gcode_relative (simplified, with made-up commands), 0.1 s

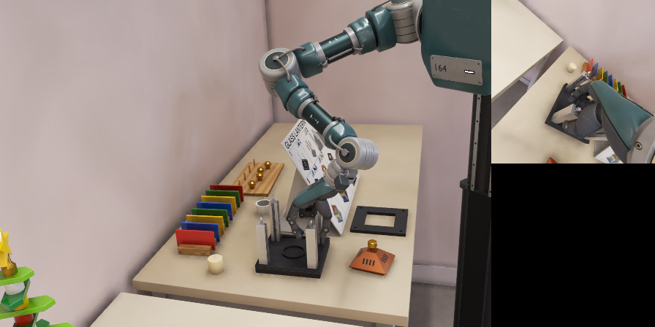R 448 -89 113, 1 0 -100, 66 -76 1, 38, tips 15 20 125, 24 73 125, 7 73 125, -10 40 66, -22 39 59. Base. Camera 1084 771 714, -45 -81 -36, -85 52 -9

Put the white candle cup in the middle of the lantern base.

G91 G1 X-0.5 Y0.0 Z14.2
